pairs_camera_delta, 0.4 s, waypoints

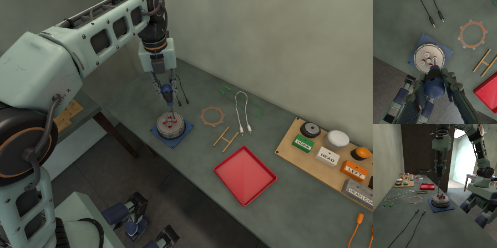R -67 -111 596, 8 55 83, 99 -12 -2, 31. Base. Camera 689, -9 -53 -84

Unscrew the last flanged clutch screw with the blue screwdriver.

position x=+2 y=+2 z=+2 rotation rx=-4.9 ry=-28.2 rz=-44.9 grip=-30 | base forward=+0 left=+0 turn_left=+0.0
